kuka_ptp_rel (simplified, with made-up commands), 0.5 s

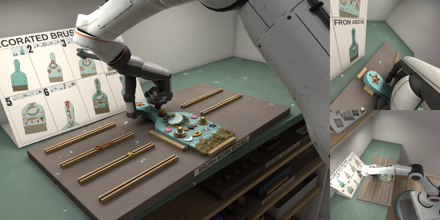R joints 21 38 75 -68 92 70, 603 -361 836, -14 1 -99, -31 -95 3, 28, tips 24 32 155, 23 100 156, 9 62 105, -14 57 94, -30 56 84. Torso joints 369. Base. Camera 183 320 1205, 44 -80 -41, -89 -46 -4

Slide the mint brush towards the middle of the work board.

PTP_REL {A1 0.01, A2 0.50, A3 -0.29, A4 -0.02, A5 0.30, A6 0.26}
GRIP(23.8)
SET_thumb({thumb_x 0.0, thumb_y 5.4, thumb_z -1.5})
SET_index({index_x 0.0, index_y -2.0, index_z 0.1})
